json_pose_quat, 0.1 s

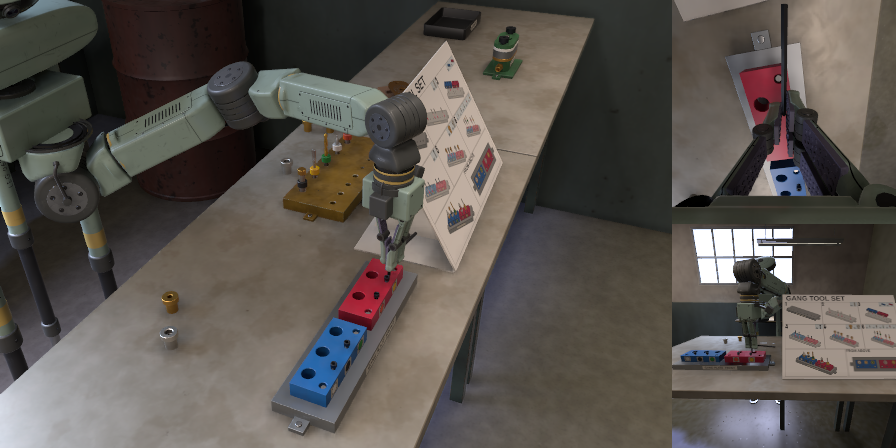R 833 82 97, 0 0 -100, 98 -18 0, 4. Base. Camera 1118 -764 767, -34 75 -56, 91 41 -1
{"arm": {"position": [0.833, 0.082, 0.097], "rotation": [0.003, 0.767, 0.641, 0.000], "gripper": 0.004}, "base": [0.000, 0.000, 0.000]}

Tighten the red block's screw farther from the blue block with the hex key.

{"arm": {"position": [0.832, 0.082, 0.095], "rotation": [0.003, 0.680, 0.733, 0.000], "gripper": 0.000}}
